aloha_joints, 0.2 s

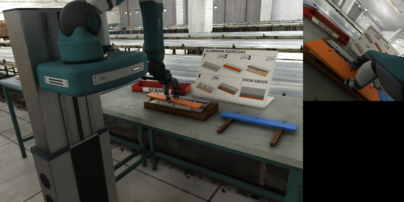R joints -92 56 124 -47 3, 30 492 87, -3 18 -98, 1 98 18, 41, tips 15 19 124, 20 73 126, 3 76 126. Torso joints 831. Base. Camera 640 -432 460, -59 74 -33, 79 61 -6
[-1.599, 0.972, 2.157, -0.814, 0.049, 0.43, 0.015, 0.019, 0.124, 0.020, 0.073, 0.126, 0.003, 0.076, 0.126, 0.831, 0.000, 0.000, 0.000]

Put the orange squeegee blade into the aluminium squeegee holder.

[-1.601, 0.973, 2.152, -0.801, 0.051, 0.27, 0.017, 0.047, 0.116, 0.020, 0.052, 0.120, 0.004, 0.064, 0.122, 0.831, 0.000, 0.000, 0.000]
